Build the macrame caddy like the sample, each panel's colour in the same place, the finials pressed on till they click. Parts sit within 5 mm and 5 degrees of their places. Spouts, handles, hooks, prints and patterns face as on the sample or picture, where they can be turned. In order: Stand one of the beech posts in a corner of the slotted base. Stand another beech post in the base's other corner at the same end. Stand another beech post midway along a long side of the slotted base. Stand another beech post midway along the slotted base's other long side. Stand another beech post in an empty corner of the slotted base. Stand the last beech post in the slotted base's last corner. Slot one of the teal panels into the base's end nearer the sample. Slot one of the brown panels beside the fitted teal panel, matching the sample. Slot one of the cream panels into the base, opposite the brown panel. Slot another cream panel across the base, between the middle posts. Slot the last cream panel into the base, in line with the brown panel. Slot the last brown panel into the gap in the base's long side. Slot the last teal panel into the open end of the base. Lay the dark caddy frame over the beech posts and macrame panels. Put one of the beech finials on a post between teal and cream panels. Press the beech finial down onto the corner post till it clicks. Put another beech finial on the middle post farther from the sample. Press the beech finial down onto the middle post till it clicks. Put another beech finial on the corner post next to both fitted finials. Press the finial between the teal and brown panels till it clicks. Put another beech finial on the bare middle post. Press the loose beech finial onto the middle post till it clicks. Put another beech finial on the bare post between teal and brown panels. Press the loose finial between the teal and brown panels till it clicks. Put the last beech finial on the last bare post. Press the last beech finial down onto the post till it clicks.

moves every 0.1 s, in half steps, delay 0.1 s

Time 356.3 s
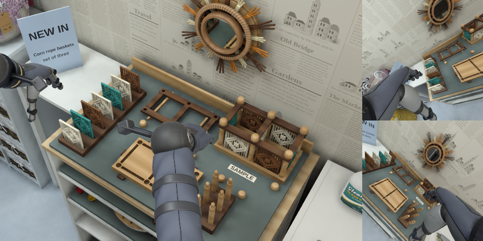C549 R504701395500600500538500593096t515488623i521606624m504606625r487607622l472604602e499659292 L419701439500600500463500407096t515512623i521394624m504394625r487393622l472396602e333663442

hold
B504500495
B514500482
B528499465
R507504504 L506504506 B541498449
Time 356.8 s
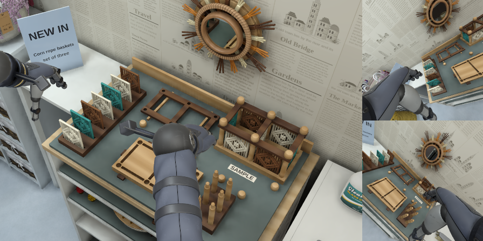C549 R507700393500600500541499591096t515488623i521606624m504606625r487607622l472604602e499659292 L423700440500600500460500409096t515512623i521394624m504394625r487393622l472396602e336663445

R509506505 L510506507 B550497438
L510504503 B554497433
B554497433
R499498496 B551497437
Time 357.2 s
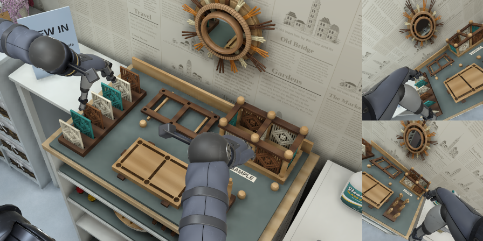C549 R528701386500600500557500582096t515488623i521606624m504606625r487607622l472604602e500659287 L454701448500600500444500417096t515512623i521394624m504394625r487393622l472396602e367663466

B543498446
B532498460
R496498499 L494498498 B518499477
R492496498
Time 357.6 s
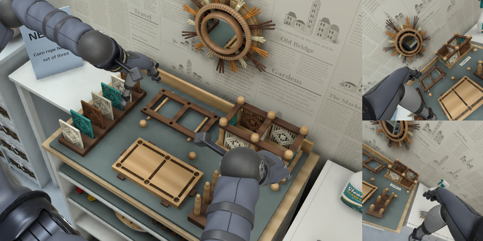C549 R543701377500600500568500573096t515488623i521606624m504606625r487607622l472604602e500659283 L479701449499600500432499427096t515512623i521394624m504394625r487393622l472396602e398663481

R490494499 L488494498
hold
hold
hold
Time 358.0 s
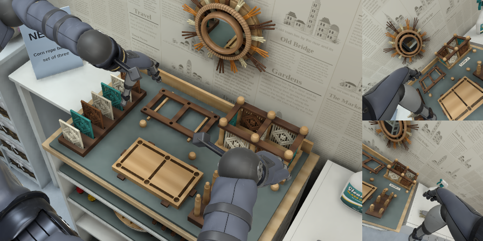C549 R542700377500600500568500573096t515488623i521606624m504606625r487607622l472604602e501659283 L478700449500600500432500427096t515512623i521394624m504394625r487393622l472396602e400663483

hold
hold
hold
hold
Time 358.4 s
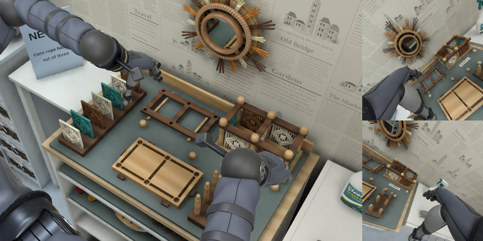C549 R542701377500600500568500573096t515488623i521606624m504606625r487607622l472604602e501659283 L479701449500600500432500427096t515512623i521394624m504394625r487393622l472396602e400663483

hold
hold
Ri499500500m500495500r500499500
Ri497500500m500471496r500482501l500495503
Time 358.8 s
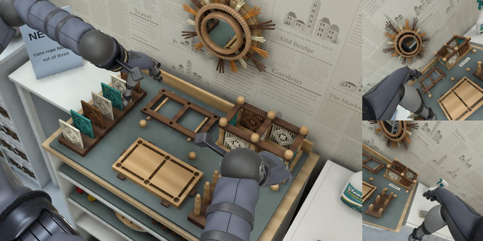C549 R543701377500600500568500573096t515488623i521606624m504606625r487607622l472604602e501659283 L479701449500600500432500427096t515512623i521394624m504394625r487393622l472396602e400663483

Ri495500500m501446477r501452490l503467506
Ri495500500m502447460r502437461l507440489
Rm502468455r502455449l507442460
Rm501489470r501481459l502469454
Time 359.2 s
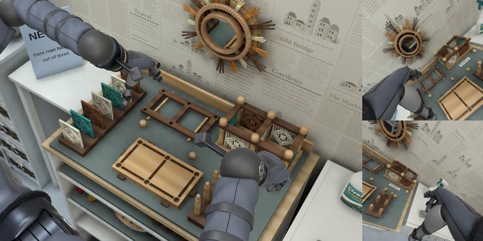C549 R542701377500600500568500573074t515488623i516605624m505549595r489548599l477556602e500659283 L479701449500600500432500427096t515512623i521394624m504394625r487393622l472396602e400663483

Rl501494468
Rr501500496l501501491
Rr501500498l501500498
Rr500500498l501500498
Rr500500498l500500498
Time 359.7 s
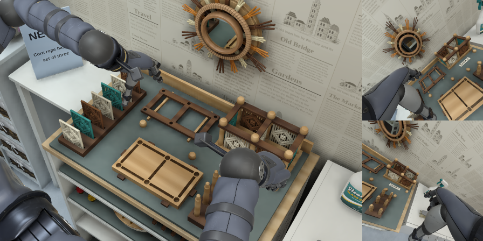C549 R542701377500600500568500573072t515488623i515605624m506544575r490540569l479539562e500659283 L479701449500600500432500427096t515512623i521394624m504394625r487393622l472396602e400663483

Rr500500498 Li501500500m501500500r500516501l500505502
Rr500500498l500500499 Li502500500r500544492l502529507
Lm502500500r502563465l506558492
Li502500500r503549448l507559464
Lr502523457l505534455
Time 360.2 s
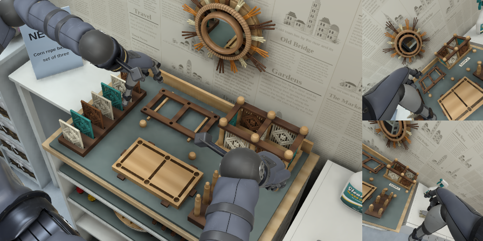C549 R542701377500600500568500573072t515488623i515605624m506544575r490540567l479539560e501659283 L479700449500600500432500427096t515512623i523395624m505394625r488438613l474426609e400663483

Ll501508465
Ll500500488
Lr500500498l501500498
Lr500500498l501500498
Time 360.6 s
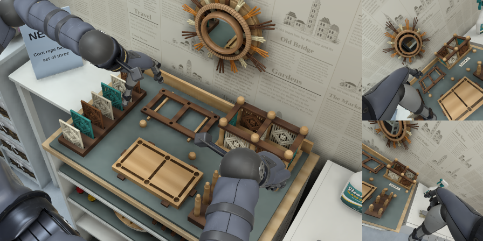C549 R542701377500600500568500573072t515488623i515605624m506544575r490540567l479539560e501659283 L479701449500600500432500427096t515512623i524395624m506394625r490461570l478461562e400663483

hold
R499502497 Lr500500498
R500506494499496502500 Ll500500499
R499512489501494504500 Lr500499499
R497518489501492504500e499524489 Lr500499499
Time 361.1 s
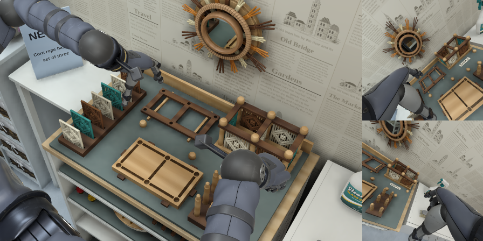C549 R542701376499600500567501574072t515488623i515605624m506544575r490540567l479539560e501660282 L478700449500600500432500427096t515512623i524395624m506394625r490461567l479461560e400663483

R495524488501490504500e499526489
R493528489501486504500e500534487
R489532494502480507500e505544491
R485536502502476507500e509548497
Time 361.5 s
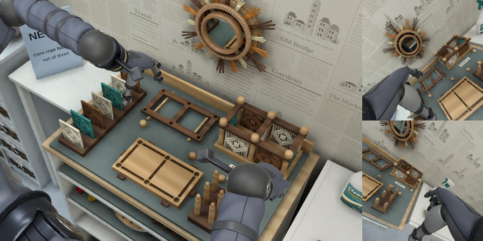C549 R541707374496600500560502580072t515488623i515605624m506544575r490540567l479539560e501666280 L478700449500600500432500427096t515512623i524395624m506394625r490460567l479461560e400663483

R480540510502472507500e513552500
R475540519505468506500e517552507
R470538528505464506500e523554514
R465534537503460503500e524550522
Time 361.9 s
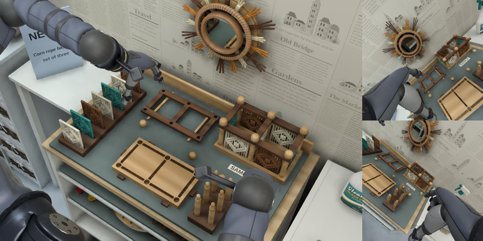C549 R537714376491600501544503590072t515488623i515605624m506544575r490540567l479539560e503677280 L479701449500600500432500427096t515512623i524395624m506394625r490460567l479461560e400663483

R461530542504458501500e529544528
R460526546504456499500e528536532 Le501500498
R460520548503456497500e531530535
R457514551504454493500e533520542
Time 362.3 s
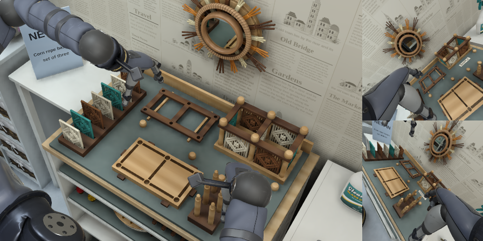C549 R528721385490599501512500599072t515488623i515605624m506544575r490540567l479539560e508687285 L479701449500600500432500427096t515512623i524395624m506394625r490460567l479461560e400663483

R458514548502456494500e530512539
R462508540502460494500e526502538
R466506535502464492500e522500536
R472504529502468492500e518498529
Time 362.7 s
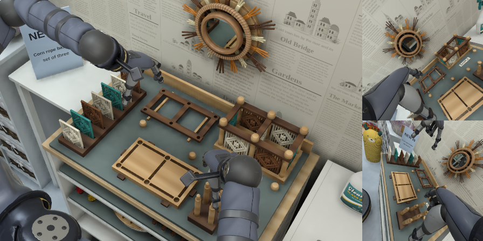C549 R520724395495600500480499598072t515488623i515605624m506544575r490540567l479539560e514689294 L479700449500600500432500427096t515512623i524395624m506394625r490460567l479461560e400663483

R476502522500474494500e515498526
R483500515500480494500e511494518
R488502513501486496500e508494515
R494500506501494498500
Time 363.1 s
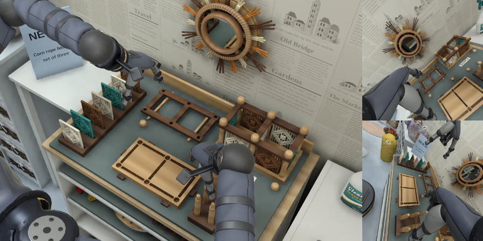C549 R515724399500600500463500593072t515488623i515605624m506544575r490540567l479539560e518689300 L479701449500600500432500427096t515512623i524395624m506394625r490460567l479461560e400662483

R497500501
R500500500500500500500
R500500500
hold
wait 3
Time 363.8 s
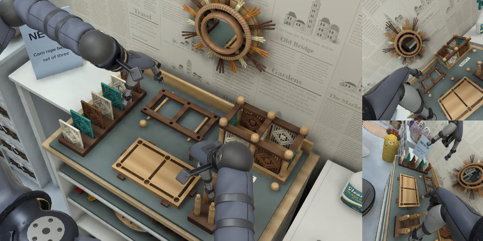C549 R515724400500600500461500592072t515488623i515605624m506544575r490540567l479539560e518688301 L479700449500600500432500427096t515512623i524395624m506394625r490460567l479461560e400663483

hold
R500508500t500505502i500490502 L494492505t500495501i500508501m500505500
R500518500t500512502i500483502 L486488512500502500500t500488501i500515501m500512500
R498536499t500511501i500484501 L464496527500506500500i500514501m500512500
R498554499t500512500i500489500 L445510541500508500500t500487500i500511500m500512500
R497562501t500509500i500489500 L433524554500508500500t500487500i500511500m500512500
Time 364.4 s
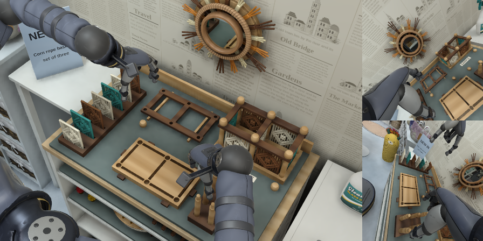C549 R515728399500600500461500592054t515498625i515590626m506544575r490540567l479539560e518689301 L475699451500600500430500428081t515502624i524408626m506404625r490460567l479461560e395663485

R497560501t500511500i500488500 L427534559500510500500t500486500i500511500m500512500
R497544501t500512500i500489500 L424538560500510500500t500487500i500511500m500512500e392536537
R498528499t500510500i500488500 L424538560500510500500t500488500i500512500m500512500e387532527
R498512499t500510500i500488500 L424536560500510500500t500490500i500512500m500512500e385536518
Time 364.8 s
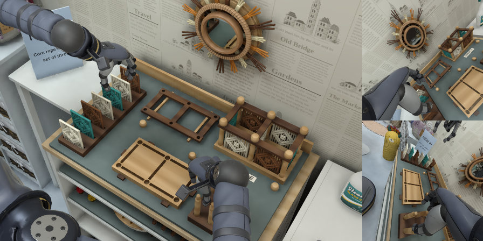C549 R515741400500600500461500592035t515510625i515577626m506544574r490540567l479539560e518692300 L460706463500600500426500433052t515487624i524421626m506418625r490460567l479461560e375670493

Rt500509500i500494500 L423536560500512500500t500491500i500511500m500512500e384538508
Rt500510500i500494500 L424536560499512502500t500491500m500507500e383532499
Rt500510500 L424538560499510502500t500497500m500505500
Rt500509498i501487497m500500499r500501498l500500499 L424538560500510500500t500497500m500503500
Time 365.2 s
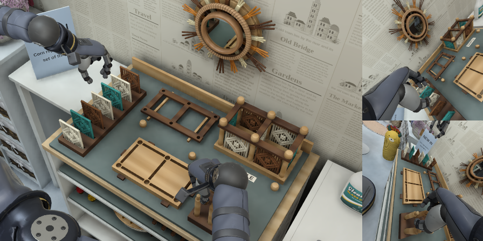C549 R515742400500600500461500592019t515522625i515567626m506543574r490540567l479539560e517692300 L443714476500600500420500440027t515475624i524434626m506432625r490460567l479461560e351677495

Rt500503500i500499500m501500500r500500499l500501500 L425540558500510500500i500502499
Rt500502500l500500501 L435540553500508500500t501491498i499505498m500504498r500500498l500500498
Rr500500501l500500501 L447542542500506500500t500498499i500501499m500502499r500500499l500500499
L469536526500504500500t500493498i499503499m500504498r500499498l500500498
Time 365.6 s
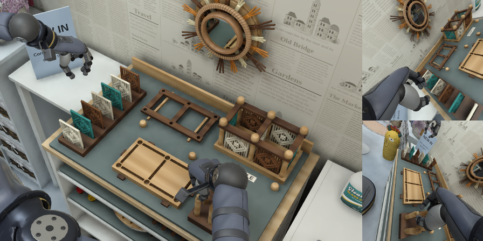C549 R514742400500600500461500592009t515529624i516562625m507544574r490540566l479539559e517692300 L428722488500600500416500445020t515471624i524437625m506436625r490460566l479461560e328683489

R503500499m499500500 L486528510t499501501i500498501m500499501r500500501l500500501
L497516503t500495499i500501500m500501500r500500499l500500499
Lt501491498i500504499m500504499r500500497l501499498
Lt500503501i501498501m500498501r500500501l501500501
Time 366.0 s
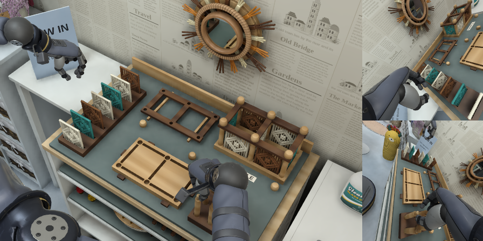C549 R515742400500600500461500592009t515529625i516564626m506544574r490540566l478539560e517692300 L423728491500600500415500447015t515467623i523438625m506437624r490460565l478461559e322685486

Lr500500502
Lr500500502l500500502
Li500498500r500500501l500500501
hold
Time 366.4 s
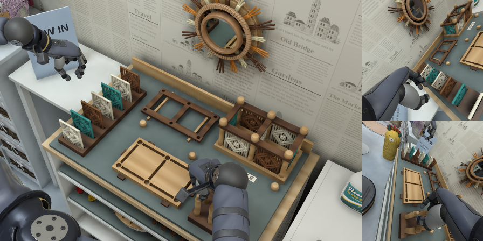C549 R515742400500600500461500592009t515529625i516564626m506544574r490540566l478539560e517692300 L423728491500600500415500447019t515470624i524436626m506435625r490460566l479461559e322685486

hold
R500508500
R501518503
R501526503
R502528501t500505500i500494500
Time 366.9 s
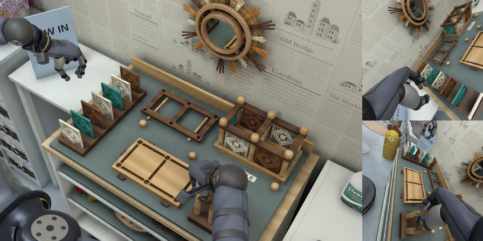C549 R515744400500600500461500592009t515529624i516564626m506544574r490540566l478539560e517692300 L423728491500600500415500447020t515470624i524436625m506435625r490460566l479461560e322685486

R501524498
R500514500t500505500i501493500
Rt500505500i501493500
R498502499t500505500i501493500
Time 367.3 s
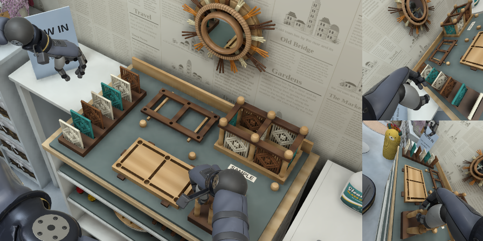C549 R515749400500600500461500592002t515534625i516558626m506544574r490540566l478539560e518694301 L423728491500600500415500447020t515470624i524436625m506435625r490460566l479461560e322685486

Rt500502499i500496498
Rt500506498i501492497m500500499r500500499l501500499
Rt501511496i502489495m500500497r500500497l501500497
R502498501t501513496i502488496
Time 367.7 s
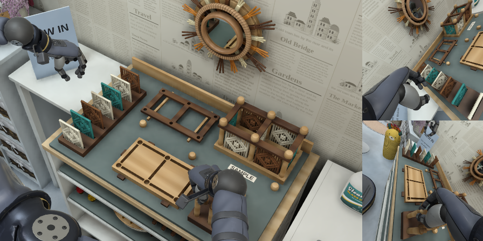C549 R515749400500600500461500592000t515535625i516556626m506544574r490540566l479539560e517694300 L423728491500600500415500447020t515470624i524436625m506435625r490460566l479461560e322685486

R500486500t501513496m500500497r500500497l501500497
R499472502i502488496m500500497r500500497l501500497
R494458505m500500497r500500497
R484452512m500500497r500500497l500500498
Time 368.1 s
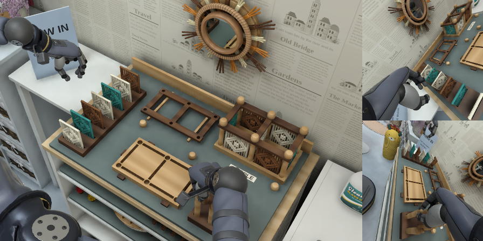C549 R515745400500600500461500592000t515536624i516555626m506544570r490540562l479539556e518693300 L423728491500600500415500447020t515470624i524436625m506435625r490460566l479461560e322685486

R456462532m501500497r500500497l500500498
R429478553e522500551
R414492565t502512496m500500497r500501498l500501498e526504565
R412498567502500501500e524510570 L499500502500502500500
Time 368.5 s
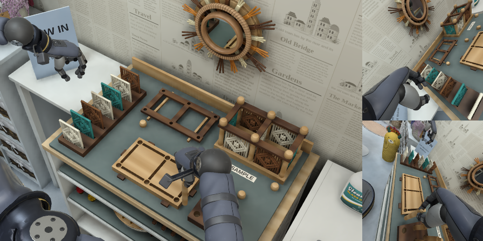C549 R504738408500600500461500592000t515536624i517556626m507544567r490540559l479539553e520693306 L423728491500600500415500447020t515470624i524436625m506435625r490460566l479461560e322686486

R413502565m500500497r500501498e521514580 L500500500
R413502565e519514586
R411500564i502487495m500501498r499501499l500501499e516510597
R410500566502500501500
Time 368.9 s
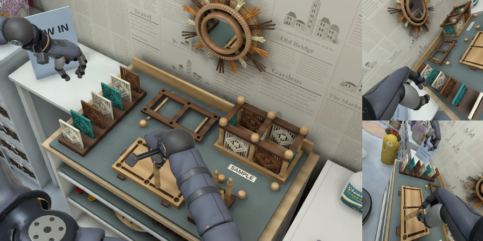C549 R485739421500600501461499592000t515536624i517556626m507544564r491541557l479540552e524695323 L424728491500600500415500448020t515470624i524436625m506435625r490460566l479461560e322685486

R412500567
R413502565r500502499l500501499
R419508558502500501500
R429516551
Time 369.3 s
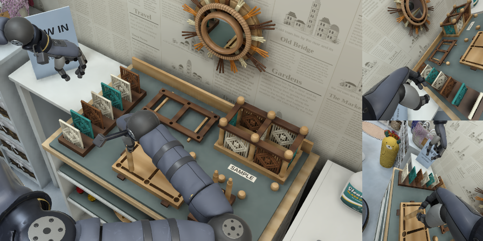C549 R466739435500600501461499592000t515536624i517555626m506545563r490542556l478542551e525698346 L423728491500600500415500448020t515470624i524436625m506435625r490460566l479461560e322686486

R456522534
R479524514
R495514503
hold
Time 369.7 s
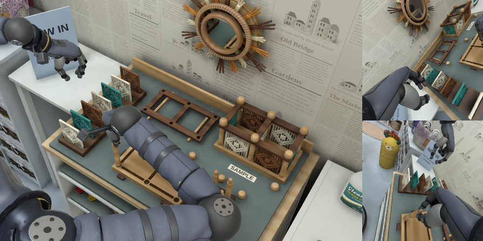C549 R457743441499600501461499592000t515536624i517555626m506545563r490543556l478542551e521701359 L423728491500600500415500448020t515470624i524436625m506435625r490460566l479461560e322686486

R503500499502500501500
hold
R500500500
hold
hold
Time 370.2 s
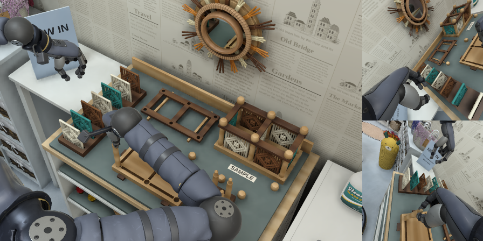C549 R458744441499600502461498592000t515536624i517555626m506545563r490543556l478542551e521702358 L423728491500600500415500448020t515470624i524436625m506435625r490460566l479461560e322686486

R499500502
R501500503501500503500
R501502503t503512496
R502504501
R500506500
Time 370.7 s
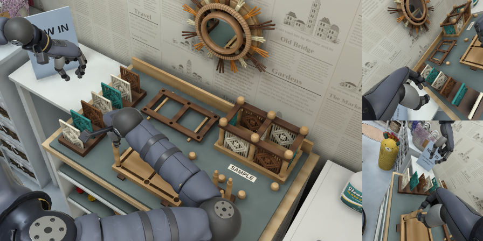C549 R458744442498600503461497592000t516536624i517555626m506545563r490543556l478542551e521703358 L423728491500600500415500448020t515470624i524436625m506435625r490460566l479461560e322686486

R500508500
R500508500
R500508500
R500506500
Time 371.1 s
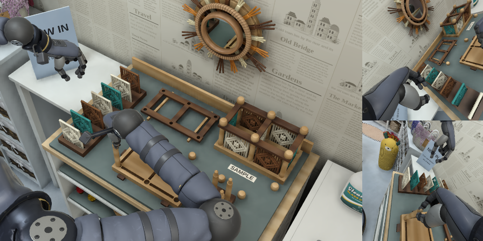C549 R458745442498600503461497592000t516536624i517555626m506545563r490543556l478542551e521703358 L423728491500600500415500448020t515470624i524436625m506435625r490460566l479461560e322686486

hold
hold
R501512498
R501520496
R502526494
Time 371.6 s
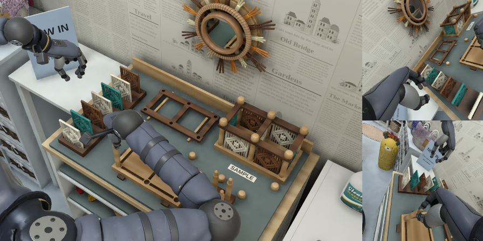C549 R458746442498600504461496592000t516536624i517555626m506545563r490543556l478542551e521704358 L423728491500600500415500448020t515470624i524436625m506435625r490460566l479461560e322686486

R501534496
R503532499
R503536497
R503530497
